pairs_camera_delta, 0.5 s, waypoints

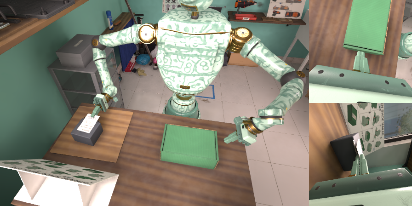R -346 72 999, -30 74 -60, -5 -64 -77, 0. L 328 167 791, -48 56 68, 20 -68 70, 0. Base. Camera 838, -1 -71 -70

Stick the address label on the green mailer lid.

R: position x=+81 y=-19 z=-48 rotation rx=+0.3 ry=-0.7 rz=-0.9 grip=-1 | L: position x=+1 y=-1 z=+0 rotation rx=-0.1 ry=+0.0 rz=+0.0 | base forward=+0 left=+0 turn_left=+0.0
